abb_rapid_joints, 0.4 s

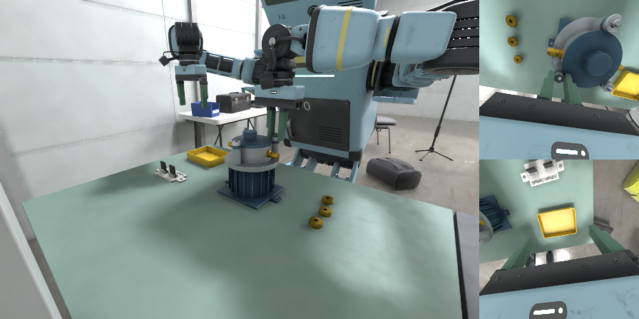R joints 141 62 -96 118 -74 97 -124, 429 -296 222, 0 0 -100, 0 -100 0, 110. L joints 126 23 -88 108 98 -92 85, 440 50 167, 0 -1 -100, 0 -100 1, 20. Torso joints 384. Base. Camera 915 335 311, -71 -61 -36, -65 76 -1
T_ROB_R: MoveAbsJ [141.5,62.3,-96.1,118.2,-74.0,97.4,-123.6], vmax, fine, tool0;
T_ROB_R: g_MoveTo 110.0;
T_ROB_L: MoveAbsJ [126.4,23.2,-88.3,107.8,98.2,-91.7,84.7], vmax, fine, tool0;
T_ROB_L: g_MoveTo 19.5;
Set_torso [384.0];
Set_base [0.0,0.0,0.0];

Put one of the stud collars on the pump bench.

T_ROB_L: MoveAbsJ [127.1,23.1,-87.6,107.5,99.1,-92.5,84.6], vmax, fine, tool0;
T_ROB_L: g_MoveTo 13.5;
Set_base [0.0,-0.1,0.0];
